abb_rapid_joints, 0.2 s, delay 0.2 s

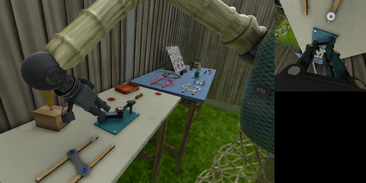R joints 118 -2 38 81 -48 -94 -6, 727 -26 112, -35 -58 -73, 86 -52 0, 27. Torso joints 594. Camera 609 415 369, -2 -93 -38, -100 0 6
MoveAbsJ [117.6,-1.9,37.8,80.5,-47.9,-94.1,-6.2], vmax, fine, tool0;
g_MoveTo 26.8;
Set_torso [593.8];

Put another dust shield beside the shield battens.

MoveAbsJ [123.7,4.8,36.3,93.3,-49.1,-90.6,-3.9], vmax, fine, tool0;
